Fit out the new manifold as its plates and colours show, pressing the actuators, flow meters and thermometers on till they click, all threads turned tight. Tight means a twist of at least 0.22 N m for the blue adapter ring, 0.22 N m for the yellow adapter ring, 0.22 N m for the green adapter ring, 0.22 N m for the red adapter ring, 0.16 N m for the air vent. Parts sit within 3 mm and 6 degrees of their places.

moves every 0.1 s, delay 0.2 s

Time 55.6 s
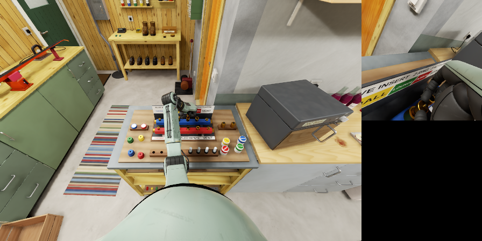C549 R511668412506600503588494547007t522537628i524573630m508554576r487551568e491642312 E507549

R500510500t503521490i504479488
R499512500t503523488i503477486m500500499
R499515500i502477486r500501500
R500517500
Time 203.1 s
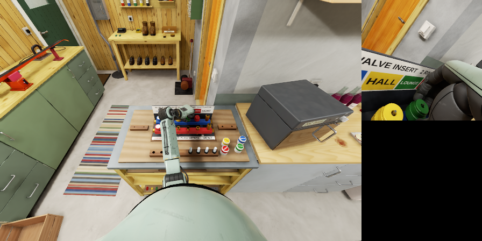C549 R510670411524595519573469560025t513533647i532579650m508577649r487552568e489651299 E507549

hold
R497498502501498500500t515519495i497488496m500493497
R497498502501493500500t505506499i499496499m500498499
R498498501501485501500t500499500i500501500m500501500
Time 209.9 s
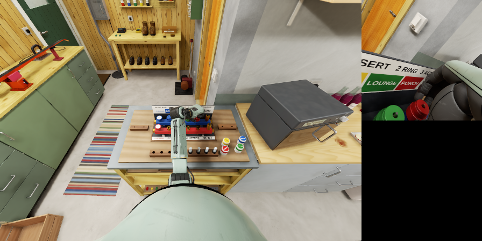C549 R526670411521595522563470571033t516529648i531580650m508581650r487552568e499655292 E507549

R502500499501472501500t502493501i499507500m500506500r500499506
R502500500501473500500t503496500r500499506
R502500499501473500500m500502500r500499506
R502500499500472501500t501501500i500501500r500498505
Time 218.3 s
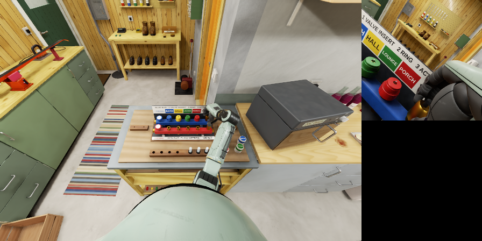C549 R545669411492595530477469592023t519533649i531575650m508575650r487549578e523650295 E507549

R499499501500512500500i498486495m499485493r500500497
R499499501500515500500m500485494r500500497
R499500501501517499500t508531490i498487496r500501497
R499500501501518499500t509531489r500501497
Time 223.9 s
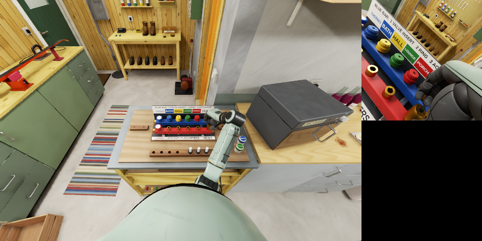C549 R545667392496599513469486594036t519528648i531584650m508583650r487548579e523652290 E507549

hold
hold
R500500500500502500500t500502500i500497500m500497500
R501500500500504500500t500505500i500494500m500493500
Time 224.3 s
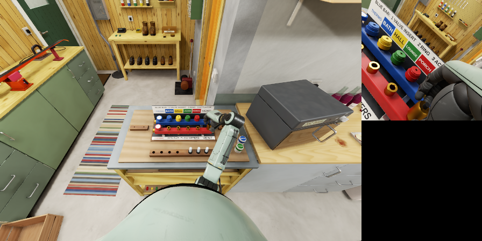C549 R545669392496599513469486594036t519528648i531584650m508583650r487548579e523653290 E507549

R500500500500504500500t500508500i500491500m500491500
Rt500510500i500490500m500494500
R500500500500502500500t500498500i500495500m500494500
R500500500500502500500t501505499i499498499m500497499
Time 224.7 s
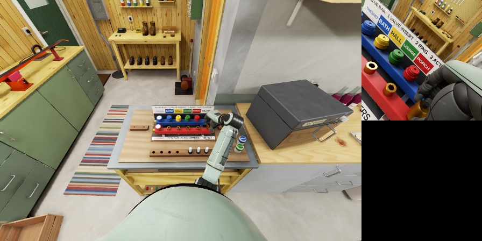C549 R545669392497599514474486595024t519533649i531576650m508576650r487548579e522653289 E507549

R499501501500502500500t502516495i498493497m500492496r500500498
R500500500500502500500t503528491i498489496m499488494r500500496
R500499500500504500500t504530490i498487496m499487494
R500499500500508500500m499486494r500500497
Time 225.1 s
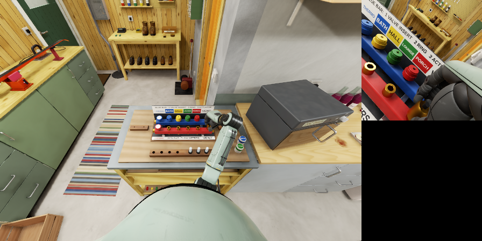C549 R545669392497599513477486596021t519534648i531574650m508574650r487548577e521654289 E507549

R499499500501512500500t504529490r500500497
R500499500501516500500i498487495r500500497
R500499500500518500500r500501497
R500499501500517500500r500501497
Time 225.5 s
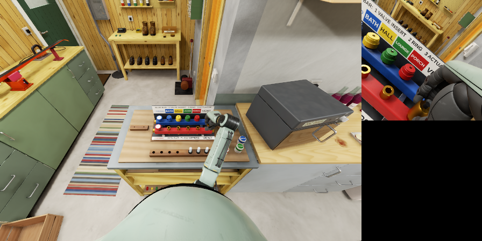C549 R545669392499599514494486599020t517535648i531573650m508574650r487548573e518656286 E507549

R500499501500517499500
R500499500500518499500t509529491i497489497r500501497
R500499500500518500500
R501499500500518500500t511529490r500501498
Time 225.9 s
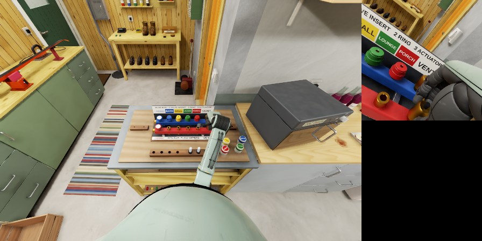C549 R545669392503599513520486597019t514535648i531572649m508574650r487550570e513657284 E507549

R501499500500517500500
R501499500500517499500
R501499500500518499500t513529490i498489496m499485493r500501499
R501499500500519500500
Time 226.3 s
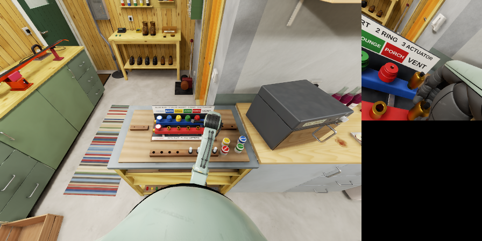C549 R545669392506599512544486589019t514535648i531572650m508574650r487551568e510658284 E507549

R501499500500518500500
R500499500500518500500t516529490
R500499500500518500500
R500499500500517500500t519529490i496489496
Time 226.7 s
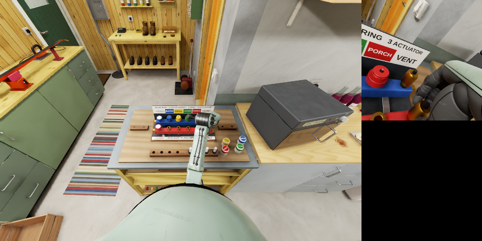C549 R545669392509599511565486574017t511536647i532571649m507574650r487552567e507657286 E507549

R501499499499512499500
Rt522529490
R499498501
R498498501t520529490i497486494m500488494
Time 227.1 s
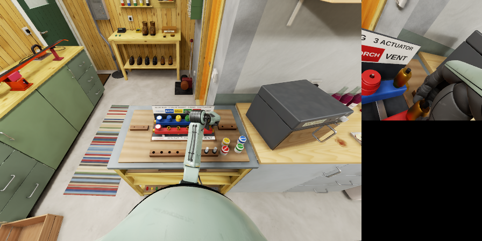C549 R545669392511599509576486563017t512536647i531573650m507572649r487552567e505656289 E507549

R498499501501502500500
R498499501501507501500t521529490
R498498502500512501500
R497499502500515500500
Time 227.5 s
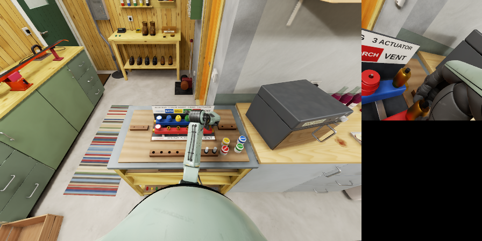C549 R545669392511599509579486560017t512537647i532573649m508572649r487552567e505656290 E507549

R497499502500515500500
R497498502500510500500t522528490i496484495
hold
Ri496482494m499492497
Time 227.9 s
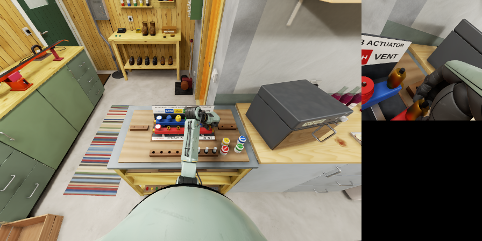C549 R545669391513599506588486545015t512538647i532574650m508569648r487552567e504654294 E507549

hold
Rt515521493i497486495m499495498
R498499502t506507499i499495499m500499499
R499500500t500499500i501500500m501501500
R499500500i500501500
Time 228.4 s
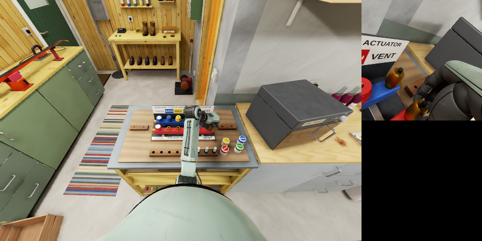C549 R545669391513599506588486544015t512537647i531575650m507568648r487552567e503654294 E507549

Rt501499500m500501500
R500499500i500501500m500501500
R499497500t502497500i500503500m500503500
R499491500t504494500i500506499m500510500r500499504
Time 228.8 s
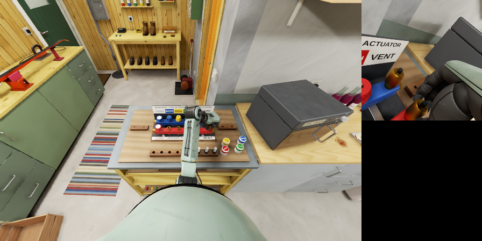C549 R546669391513599506589486544019t512535647i532577650m508570648r487552567e504654293 E507549

R499485500t506494501i499505500m500510501r500498506
R500483500t505497501i499502500r500499507
R501485498t503500501m500503501r500499507
R502487489499494500500r500499506
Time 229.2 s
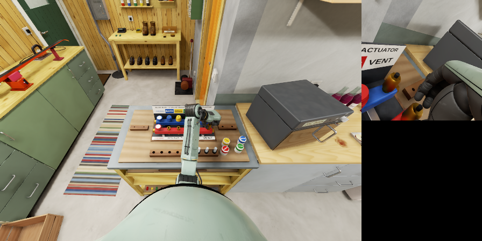C549 R545663391513599506589486544033t517529648i531582650m508580649r487550573e504653296 E507549

R503490478499487501500t501501500m500501501r500499504
R504499466499481502500t501501500r500499502
R506508456498477502500
R507514451498474502500r500500501
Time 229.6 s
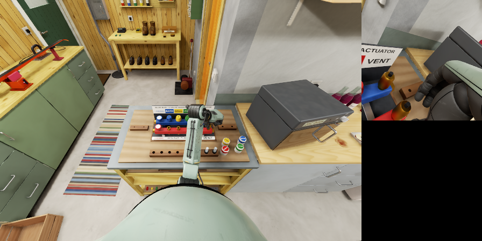C549 R546659382510599507580488559033t519530649i531582650m508582650r487549579e506656288 E507549

R507516452498473502500
R505515458498476502500
R504513465498480501500
R503510475499485501500
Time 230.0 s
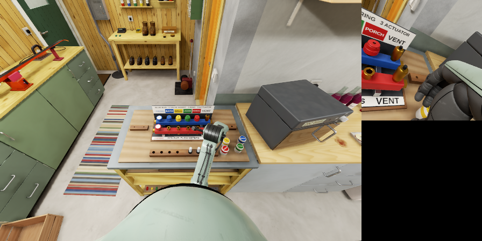C549 R549666362505600507551491585032t519531649i531582650m508582650r487549580e507663267 E507549

R502507484499491501500
R502504492499496501500
hold
hold
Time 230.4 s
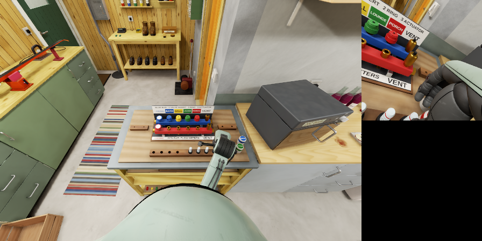C549 R550669354503600507537492593032t519531649i531582650m508582650r487549580e506664260 E507549

R500499500
R500501500t500502500i500498500m500498500
R500507500t500505500i500495500m500495500
R500514500i500495500m500495500
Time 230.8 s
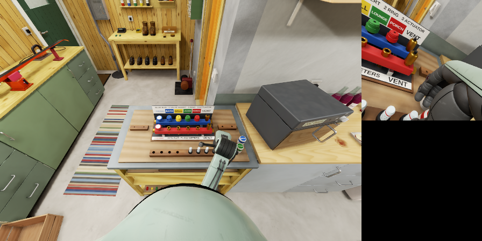C549 R550669354502600507537493593031t519531649i531581650m508581650r487549580e506664260 E507549

R500518500t500505500i500494500m500495500
R500519500t500504500i500494500m500495500
R500515500t500504500i500494500m500495500
R500511500t500504500i500494500m500495500
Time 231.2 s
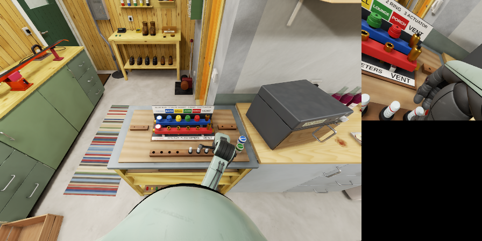C549 R550676354502600506537493593018t519537649i531574650m508575650r487549580e504665257 E507549

Rt500504500i500495500m500495500
Rt500505500m500496500
R500500500t500502499i500498499m500499499
Rt500505498i499497498m500498498r500500497
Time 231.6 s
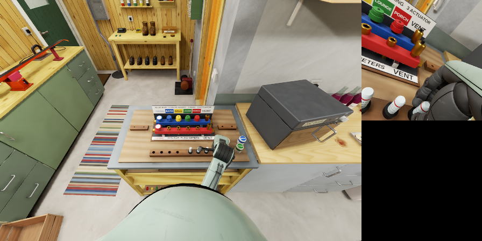C549 R550679354502600507537493593009t519541649i531568650m508569650r487549580e503665255 E507549

Ri499498499r500500496
Rt501506498i499497499m500497499
Rt501505499r500500497
R500499500r500500497
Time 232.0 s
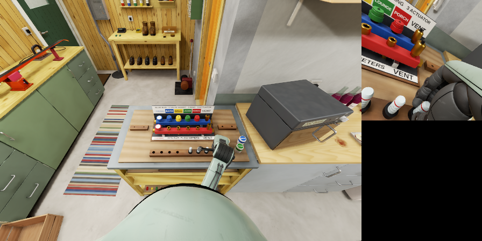C549 R550679354502600507537493593007t519542648i530567650m508569649r487549576e503665255 E507549

R500495500r500500497
R500490500r500501497
R500486500
R499483500
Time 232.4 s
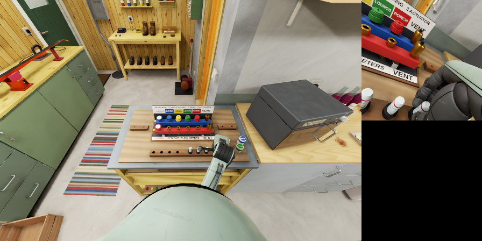C549 R550677354503600507537493593007t519541648i530567650m508569650r487549572e503665256 E507549

R495478503r500501498
R489473507
R478471512499499500500
R468473517
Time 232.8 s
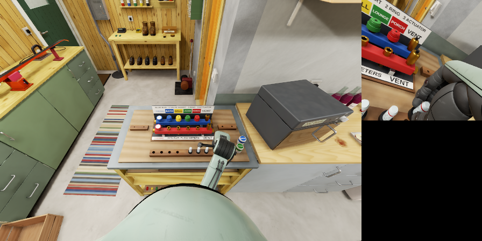C549 R547667355503600507537493592007t519541648i530567650m508569650r487550570e506664261 E507549

R460483521
R456493523
R454498523500499500500
R454500524
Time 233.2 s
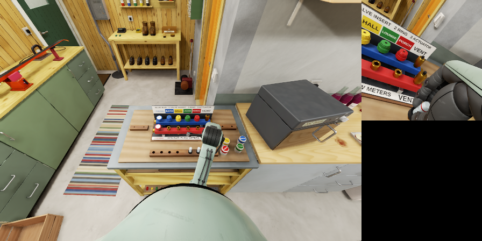C549 R531660364503600506537493593007t519541648i530567650m508569650r487550570e505663270 E507549

R454500525
R454500524501499501500
R454499524
R453500524500499501500
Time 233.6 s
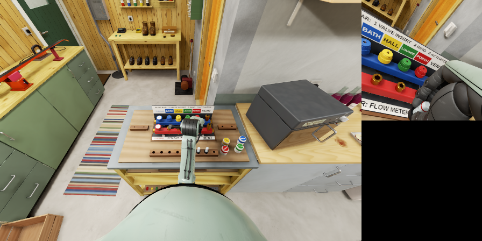C549 R511660374503600506536493593007t519541648i530567650m508569650r487550570e500661276 E507549

R453499524
R455500523500499500500
R459500521
R465500518
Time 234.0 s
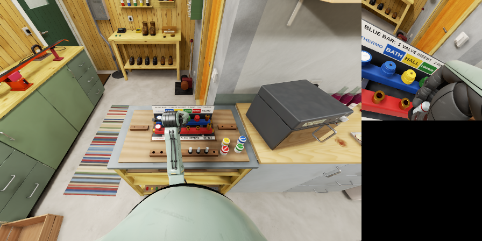C549 R490660385503600506535494594007t519541648i530567650m508569650r487550570e493658285 E507549

R474500514501499501500
R482501509
R491501504
R498500501
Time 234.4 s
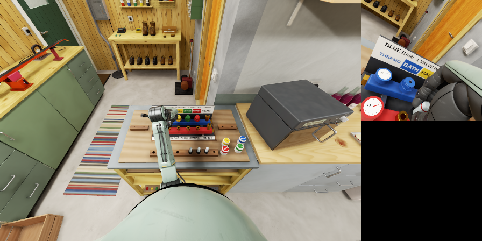C549 R478660391503600506534493594007t519541648i530567650m508569650r487550570e488655290 E507549

hold
hold
hold
hold
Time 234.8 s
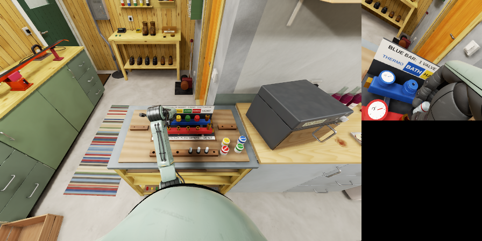C549 R477660392502600506534493594007t519541648i530567650m508569650r487550570e487655291 E507549

hold
R501500500
hold
Rt501506499i500498500
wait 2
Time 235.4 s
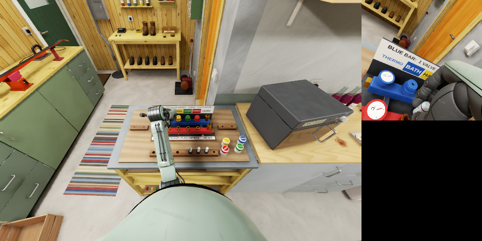C549 R478660392502600506534493594007t519541649i531567650m508569650r487550570e487655291 E507549

R499503499
R498506499
R499507499
R500508500
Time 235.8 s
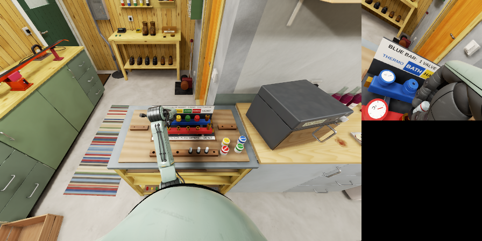C549 R477661392502600506534493594007t520542649i531567650m508569650r487550570e487655290 E507549

R500508500
R500507500
R500504500
hold
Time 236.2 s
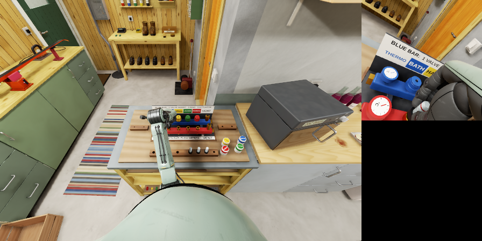C549 R477665392502600506534493594007t520542649i531567650m508569650r487550570e488656288 E507549

hold
R500503500
R500507500
R500510500499500500500
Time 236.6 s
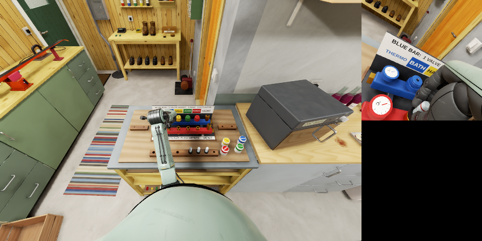C549 R477666392502600506534493594007t520542649i531567650m508569650r487550570e488656288 E507549

R500513500
R500515500498500500500
R500518500
R500518500i499497499
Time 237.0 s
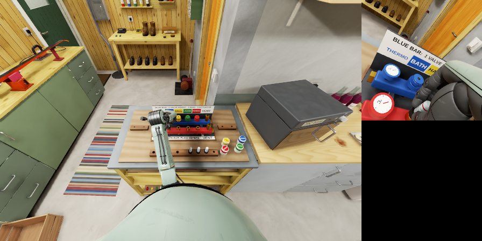C549 R477667393502600506534493594006t520542649i531567650m508568648r487550570e488657288 E507549

hold
hold
R500512499
R500507499499500500500
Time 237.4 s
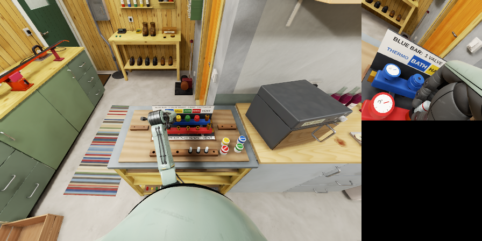C549 R477667393503600507534493594006t520541649i530566650m508568648r487550570e488657289 E507549

R500502500
R500497499500500500500
R501496499
hold
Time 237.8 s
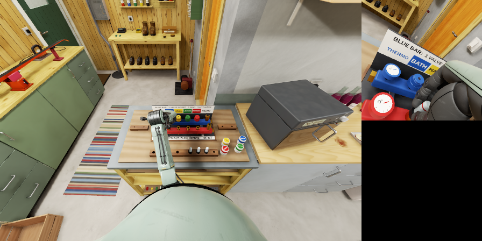C549 R477667392503600506534493594007t520542649i530567650m508568649r487550570e488657287 E507549

hold
R500499500t500504498i500498499
R500500500t500501500i500499500m500499500
Rt500499500i500501500m500501500
hold
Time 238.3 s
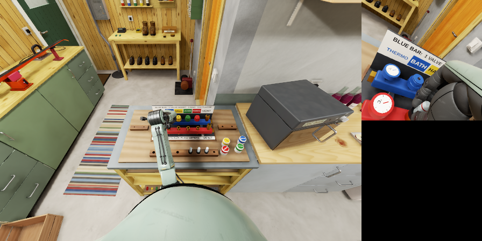C549 R477667392503600506534493594008t520541649i531567650m508568649r487550570e488657287 E507549

R500499500t500499500i500501500m500501500
R500496500t500499500i500501500m500502500
R500490500t500497500i500503500m500504500
R500485500t500494500i500508500m500507500r500499503
R500481500t500493500i500511500m500509500r500499506
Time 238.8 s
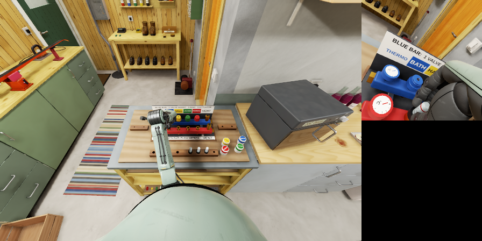C549 R477664392503600506534493594012t520539649i531569650m508571649r487550570e488656288 E507549

R502480499t500496500i500508500r500499507
R510484494r500499506
R519490488
R529499481500501500500r500500502
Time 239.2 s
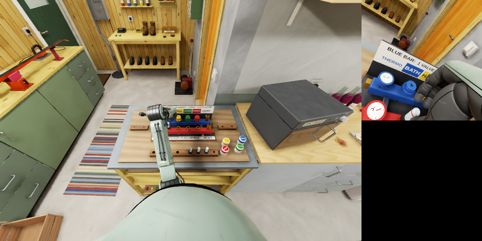C549 R479656390503600507534493594028t520533649i531579650m508580649r487549577e488655291 E507549

R537505477r500500501
R541508475
R542509474
R542510474499501500500
